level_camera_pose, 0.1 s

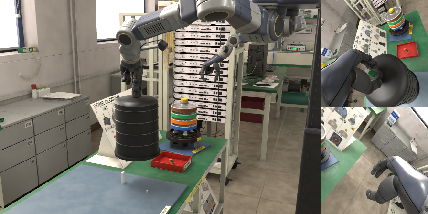R 264 314 1820, 0 100 0, -95 0 30, 40, tips 14 19 124, 24 74 126, 7 75 126, -10 40 66, -22 39 60. L -82 249 1172, 0 100 0, 5 0 -100, 24, tips 16 -28 124, 24 -66 125, 6 -66 125, -10 -43 56, -22 -42 51. Base. Camera 611, 0 25 97, 100 0 0
R566579705500600500405500530040t500500500i500500500m500500500r500500500l500500500 L479562543500600500505500400024t500500500i500500500m500500500r500500500l500500500 B500500500

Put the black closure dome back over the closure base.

R566579705500600500405500530041t500499500i500501500 L485556554500600500500500400009t502475491i498512496m500513495
